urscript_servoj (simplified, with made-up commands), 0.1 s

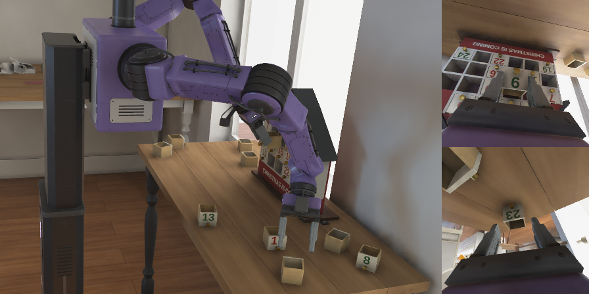R joints 103 50 36 96 55 94 -43, 416 -430 851, -28 -50 -82, 87 -49 0, 66. L joints 130 -1 39 111 60 48 -75, 514 21 977, 57 0 -82, 0 100 1, 49. Torso joints 820. Base. Camera -223 -1455 1505, 35 88 -33, 94 -34 9
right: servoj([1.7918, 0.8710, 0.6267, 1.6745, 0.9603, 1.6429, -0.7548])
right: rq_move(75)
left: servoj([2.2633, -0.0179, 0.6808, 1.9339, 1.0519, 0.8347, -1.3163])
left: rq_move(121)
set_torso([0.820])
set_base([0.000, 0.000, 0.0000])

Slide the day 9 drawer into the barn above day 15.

right: servoj([1.7890, 0.8708, 0.6291, 1.6701, 0.9645, 1.6408, -0.7591])
left: servoj([2.2580, -0.0191, 0.6774, 1.9224, 1.0512, 0.8306, -1.3214])
left: rq_move(148)
